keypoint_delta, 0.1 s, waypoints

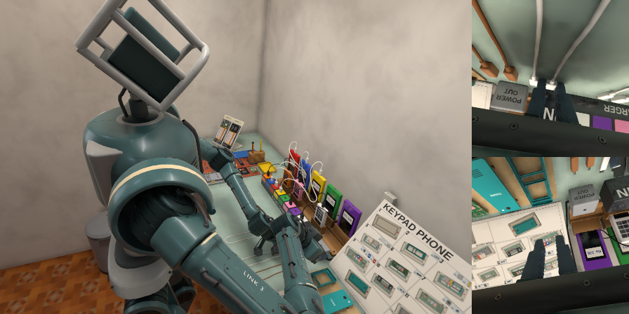R 281 643 531, 67 71 22, -32 1 95, 18. L 232 769 667, 66 71 23, -33 0 94, 15. Base. Camera 1584, 1 51 86, 100 -3 0

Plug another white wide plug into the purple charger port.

R500500501 L498491506505500486495500513 B500500500
